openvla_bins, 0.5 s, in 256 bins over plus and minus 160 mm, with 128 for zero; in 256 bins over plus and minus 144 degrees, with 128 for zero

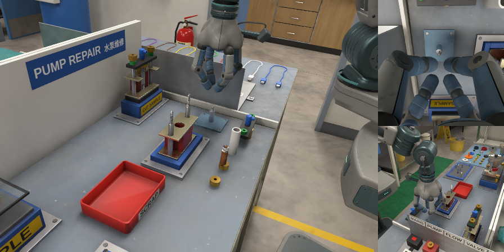R 66 -110 715, -7 84 53, -93 13 -33, 19, tips 0 -19 157, 19 0 157, 0 18 157, -18 0 157. Camera 408, 7 -84 -54

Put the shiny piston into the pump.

128 145 142 128 128 128 32 128 128 128 128 128 128 128 128 128 128 128 128
